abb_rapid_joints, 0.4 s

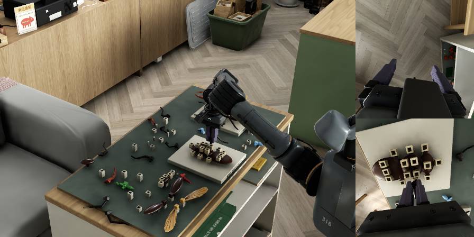R joints 139 33 76 102 63 35 -83, 64 -706 933, -1 1 -100, 41 -91 -1, 13. L joints 22 -10 -37 90 13 -115 26, 462 -37 707, 0 0 -100, 0 -100 0, 94. Torso joints 246. Base. Camera 1135 634 2110, -47 -70 -54, -84 55 2
T_ROB_R: MoveAbsJ [138.8,33.5,76.1,102.2,63.3,35.0,-83.1], vmax, fine, tool0;
T_ROB_R: g_MoveTo 12.6;
T_ROB_L: MoveAbsJ [22.5,-10.4,-36.9,90.5,13.0,-115.2,25.9], vmax, fine, tool0;
T_ROB_L: g_MoveTo 94.0;
Set_torso [246.0];
Set_base [0.0,0.0,0.0];

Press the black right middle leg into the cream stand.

T_ROB_R: MoveAbsJ [138.7,33.7,76.4,102.1,63.1,34.7,-83.0], vmax, fine, tool0;
T_ROB_R: g_MoveTo 0.3;
Set_base [0.1,0.2,0.0];
